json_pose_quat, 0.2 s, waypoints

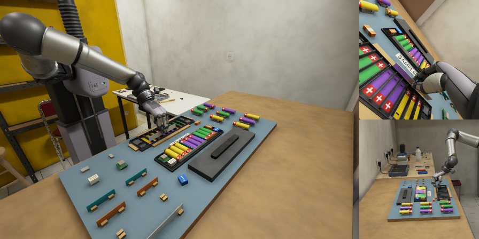R 507 -30 55, 8 -1 -100, 98 -20 8, 0, tips 12 35 104, 19 44 105, 5 45 105, -9 36 47. Base. Camera 848 -435 350, -49 75 -44, 85 53 -4
{"arm": {"position": [0.507, -0.030, 0.055], "rotation": [0.031, 0.774, 0.632, 0.027], "gripper": 0.000, "thumb": [0.012, 0.035, 0.104], "index": [0.019, 0.044, 0.105], "middle": [0.005, 0.045, 0.105], "ring": [-0.009, 0.036, 0.047]}, "base": [0.000, 0.000, 0.000]}

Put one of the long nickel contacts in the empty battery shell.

{"arm": {"position": [0.508, -0.028, 0.052], "rotation": [0.015, 0.783, 0.622, 0.027], "thumb": [0.014, 0.046, 0.099], "index": [0.018, 0.036, 0.102], "middle": [0.005, 0.041, 0.103], "ring": [-0.008, 0.035, 0.048]}}
